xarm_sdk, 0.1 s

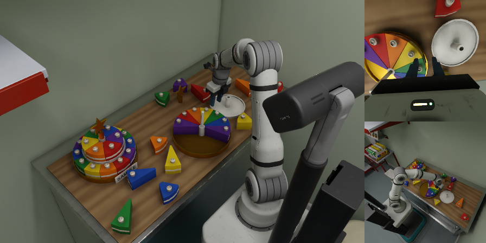R 494 -279 1014, 9 -1 -100, -8 -100 0, 35. Base. Camera -180 646 1941, 51 -53 -68, -72 -69 0
arm.set_servo_cartesian([494.3, -279.2, 1014.4, 179.8, -5.4, -4.5])
arm.set_gripper_position(268)
base.move(0.0, 0.0, 0.0)

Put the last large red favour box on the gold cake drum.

arm.set_servo_cartesian([540.7, -307.7, 1013.8, 179.7, -3.6, -3.0])
